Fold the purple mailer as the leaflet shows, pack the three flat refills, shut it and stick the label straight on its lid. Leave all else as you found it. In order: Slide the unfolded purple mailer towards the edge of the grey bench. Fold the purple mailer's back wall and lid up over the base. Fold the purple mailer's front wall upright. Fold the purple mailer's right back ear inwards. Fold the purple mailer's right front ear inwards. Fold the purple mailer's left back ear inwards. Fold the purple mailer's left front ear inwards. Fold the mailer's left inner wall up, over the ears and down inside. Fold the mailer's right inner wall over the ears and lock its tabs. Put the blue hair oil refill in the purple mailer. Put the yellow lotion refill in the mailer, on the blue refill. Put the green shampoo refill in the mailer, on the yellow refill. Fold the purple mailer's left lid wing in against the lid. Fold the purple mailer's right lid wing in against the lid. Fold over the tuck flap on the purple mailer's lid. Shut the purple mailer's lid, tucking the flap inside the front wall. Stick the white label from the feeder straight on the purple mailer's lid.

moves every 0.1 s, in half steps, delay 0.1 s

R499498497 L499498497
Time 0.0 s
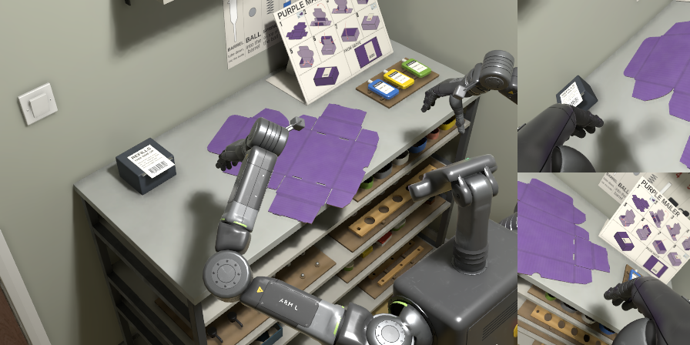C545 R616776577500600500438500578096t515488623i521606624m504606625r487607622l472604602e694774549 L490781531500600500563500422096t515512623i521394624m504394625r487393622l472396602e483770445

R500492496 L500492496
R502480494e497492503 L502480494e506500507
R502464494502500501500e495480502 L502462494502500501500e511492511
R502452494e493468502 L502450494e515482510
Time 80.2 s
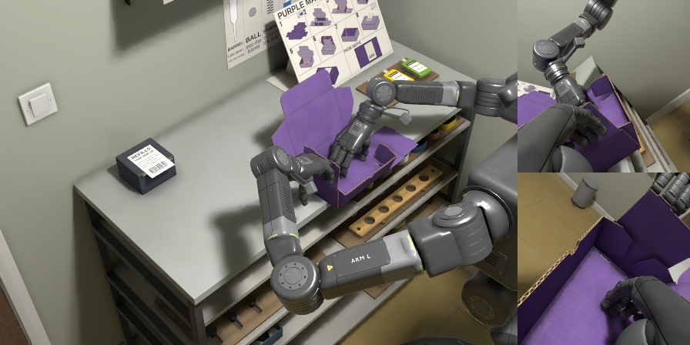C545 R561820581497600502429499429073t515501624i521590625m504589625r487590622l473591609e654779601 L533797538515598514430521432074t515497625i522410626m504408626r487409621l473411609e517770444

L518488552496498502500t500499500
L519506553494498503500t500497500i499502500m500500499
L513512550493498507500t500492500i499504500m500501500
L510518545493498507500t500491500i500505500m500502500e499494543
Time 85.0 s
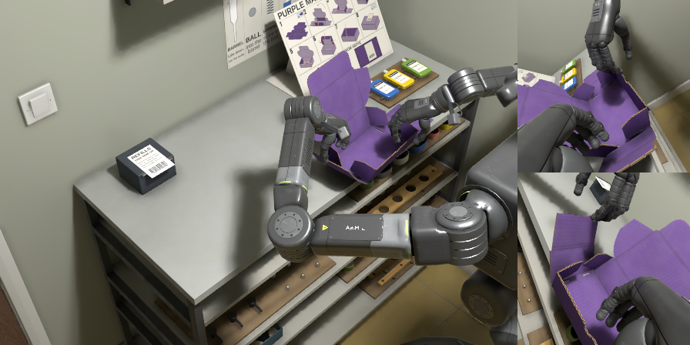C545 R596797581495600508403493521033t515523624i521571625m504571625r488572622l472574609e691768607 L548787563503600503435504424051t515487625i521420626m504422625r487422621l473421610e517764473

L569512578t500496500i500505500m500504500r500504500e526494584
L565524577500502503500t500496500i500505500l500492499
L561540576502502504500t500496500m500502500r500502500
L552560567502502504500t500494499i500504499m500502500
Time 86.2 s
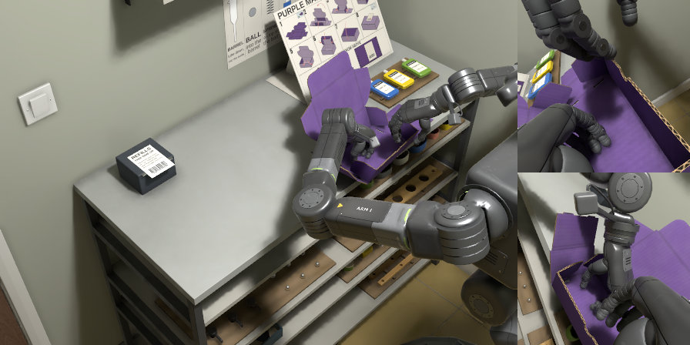C545 R596796580494600508403493521033t515523624i521571625m504571625r488572622l472574609e691768607 L568820587499600502433501425038t515480624i521427625m504427625r487426621l473424609e531776495

L497518494
L482518478500502500500
L466518463500506500500t501497500i500501500m500501500
L454518449500508500500t501496500i500505500
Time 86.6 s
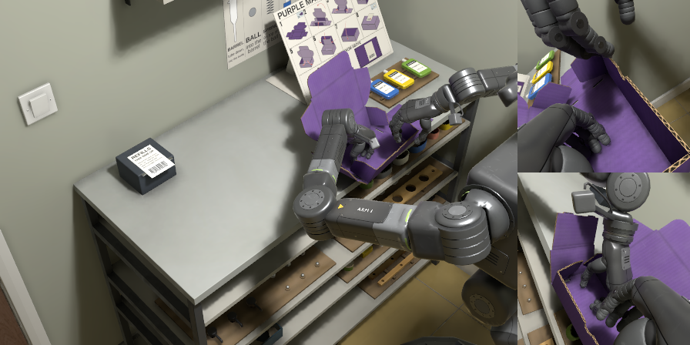C545 R597797581494600508403493521033t515523624i521571625m504571625r488572622l472574609e691768607 L565820584499600503431502427034t515474623i521422625m504427625r487426621l473424609e530777493

L451516444497506500500t500499500
L451516444497506500500t500502501
L453516445496508502500
L454516447497508503500t499505501i500506499
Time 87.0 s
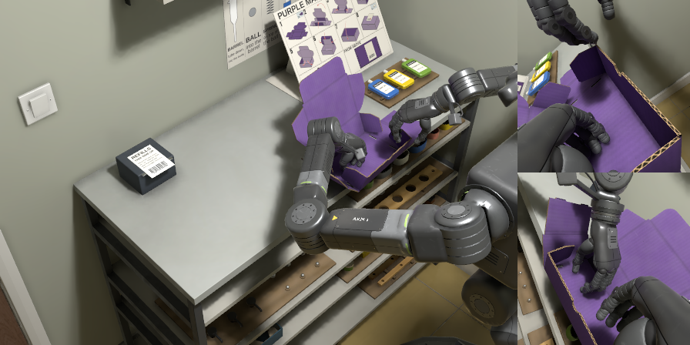C545 R596797580494600508403493521033t515523624i521571625m504571625r488572622l472574609e691768607 L557820576500600504429503430031t516471623i521423626m504428625r487426621l473424609e525778483

L453516448497508503500t499506501
L453516445496506502500t499507501m500499500e481496455
L454518449496506502500i500504500
L468522464
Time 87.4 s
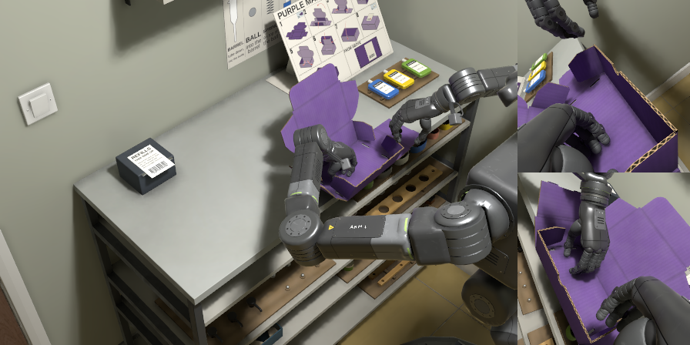C545 R596797580494600508403493521033t515523624i521571625m504571625r488572622l472574609e691768607 L549820567500600504426503433030t515470622i521424625m504427625r487426621l473424609e522777475

L484526479t500508502
L492528488
Li500504500
Lt500508502
L493528490
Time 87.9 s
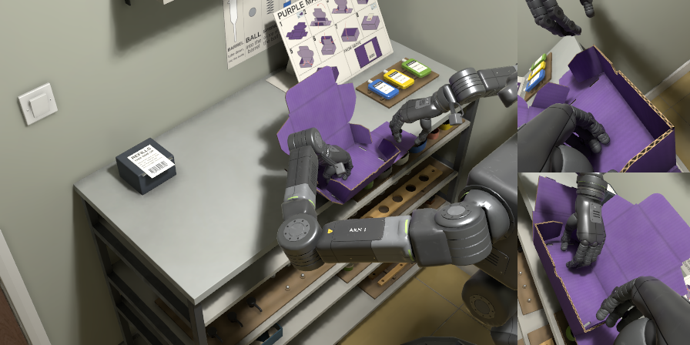C545 R597796580494599508403493521033t515523624i521571625m504571625r488572622l472574609e691768607 L548820566500600504425503434031t515471622i521423625m504427625r487426621l473424609e522777474

hold
hold
hold
R494498497
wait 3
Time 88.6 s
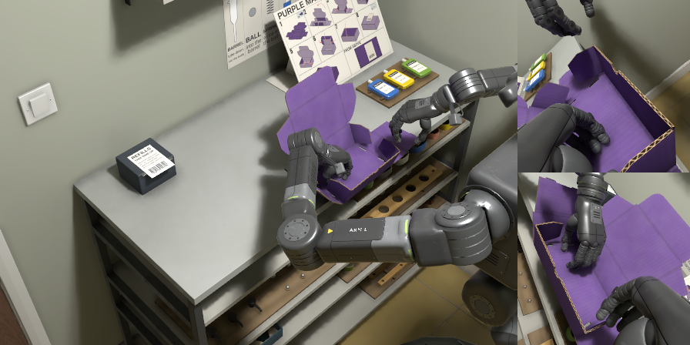C545 R596796580494599508403493521033t515523624i521571625m504571625r488572622l472574609e690768607 L548820566500600504425503434031t515471622i521423625m504427625r487426621l473424609e522777474

L495516493
L500504497
R497498500 L506496503t500509502
L512490508499498501500t500509501i500501500m500498500r500498500l500499500
L517490513499496501500t500508501i500497500m500496500r500497500l500497500
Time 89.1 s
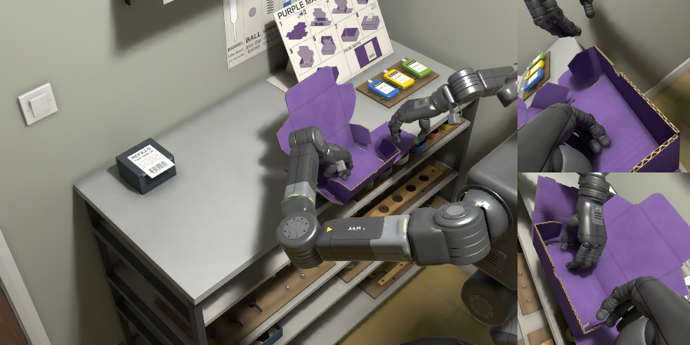C545 R596796580494600508403493521033t515523624i521571625m504571625r488572622l472574609e690768607 L549820567500600502426501433037t515478624i521426625m504426625r487426621l473424609e522776475

L522490518500494500500t500504500i500498500m500498500r500498500l500498500
L521498519501494501500t500504500i500496500m500496500r500496500l500496500
L516506515501494501500t500503500r500497500
L509516508
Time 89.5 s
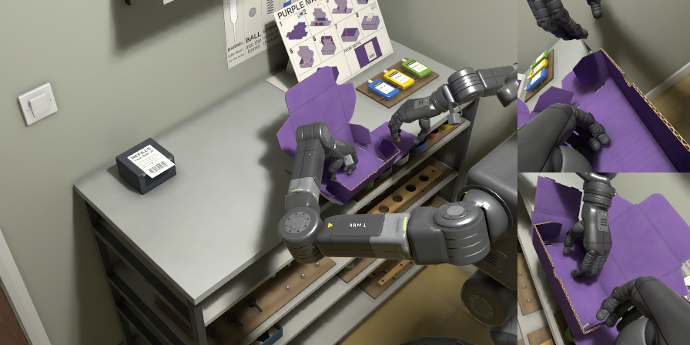C545 R596796580494600508403493521033t515523624i521571625m504571625r488572622l472574609e690768607 L553819571499600503428501430047t515484624i521422625m504422625r487421621l473419609e523776479

L504522501
L500520497
hold
L497520492499504499500
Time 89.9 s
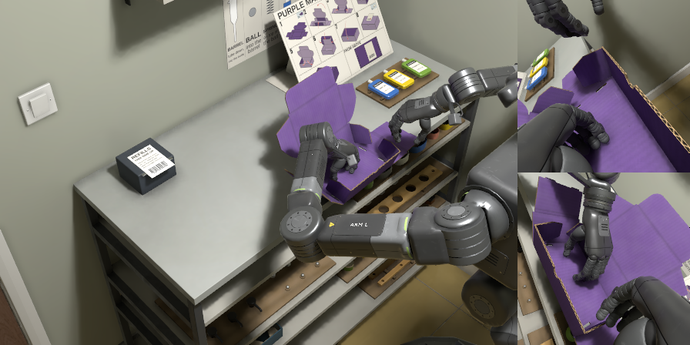C545 R596796580494599508403493521033t515523624i521571625m504571625r488572622l472574609e690768607 L553820572498600503429501430050t515486624i520422625m504421625r487421621l473419609e523777479

L494520489499508499500
L492520488499510499500i501500500
L491520486499510499500t499499500
L491520483500510500500
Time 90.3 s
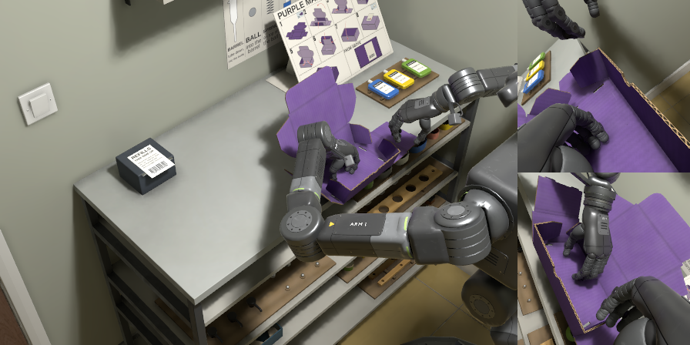C545 R596796580494600508403493521033t515523624i521571625m504571625r488572622l472574609e690768607 L553820571499600503425501434048t516483624i520419625m504421625r487421621l473419609e523777480

L491520483500510500500t498502501i501503500
L491524486499508499500t498504501
L493528490t498506501i501504500
Lt498508501i501504500
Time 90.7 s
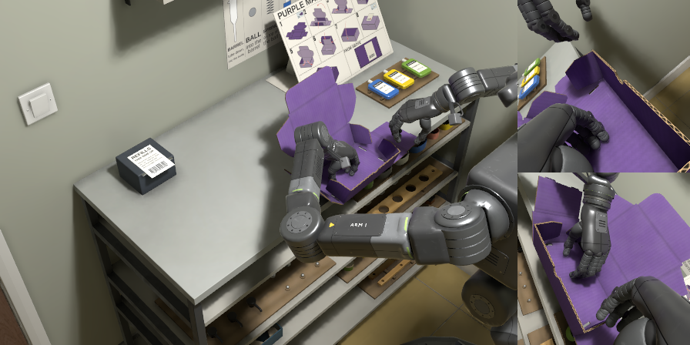C545 R596796580494599508403493521033t515523624i521571625m504571625r488572622l472574609e690768607 L552820570499600503422501437044t516479624i521420625m504421625r487421621l473419609e523777479

L494530492t498510501i501504500
Lt498511501i501504500
Lt498511501
Lt498512501i500504500
R492508509 L494530492t498513501
R485522527500496500500 L498530496t497514501
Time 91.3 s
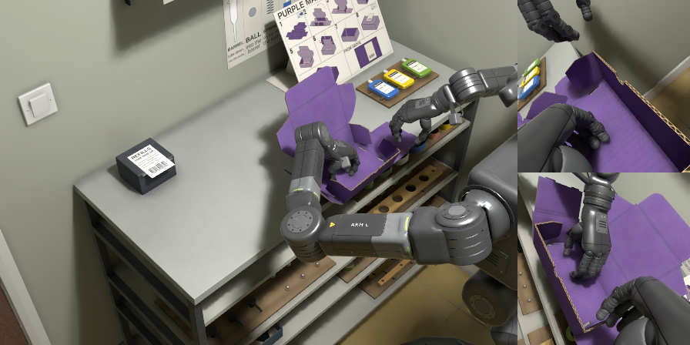C545 R596796580494599508403493521033t515523624i521571625m504571625r488572622l472574609e690768607 L553820570499600503422501437044t516480624i521421625m504421625r487421621l473419609e524777480

R484534532500494500500 L500530497
R489538520 Lt498513501
R490532510 L495530493t498512501
R484520515 Li500498501
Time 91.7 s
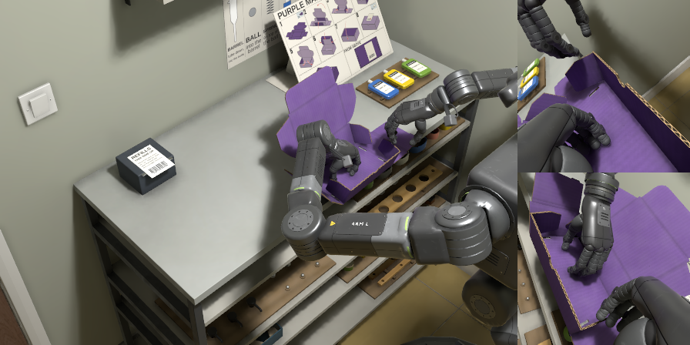C545 R594804585494599508402493518033t515523624i521571625m504571625r488572622l472574609e693771606 L554820571499600503422500437047t515485624i521426625m504421625r487421621l473419609e524777481

R477512519 Li500497501
R474512519 Li501496501
R479512516 Li501494500
R488512510m500501501
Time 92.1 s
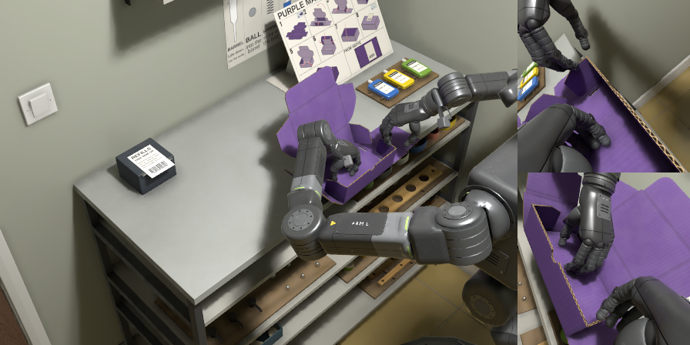C545 R591806588494599508402492518033t515523624i521571625m504570625r488572622l472574609e690772606 L554820571499600503422500437047t515485625i521426625m504421625r487421621l473419609e524777481

R494496503 Li500494500
R499470499 Li500496500
R486460512501498499500 L491530492
R463472534503492503500 Li500496500
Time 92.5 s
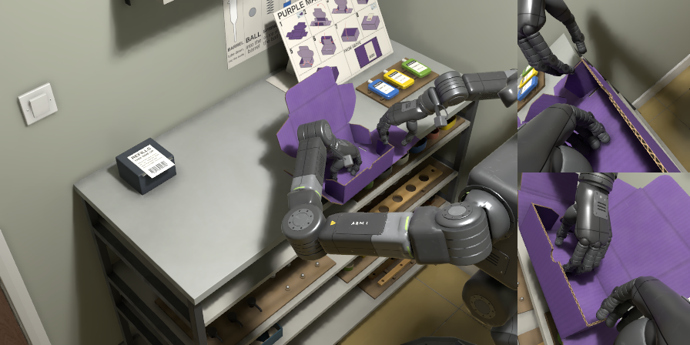C545 R590803589494599508402492518033t515523624i521571625m504571626r488572622l472574609e689771607 L554820571498600502422500437049t515485625i521422625m504421625r487421621l473419609e524777481

R445490553504486504500e478490507 Li500497501
R441496560506484505500
R441496560506484505500 Lt499506500
R443498559506484508500 Lt500496500i499502500m500502500
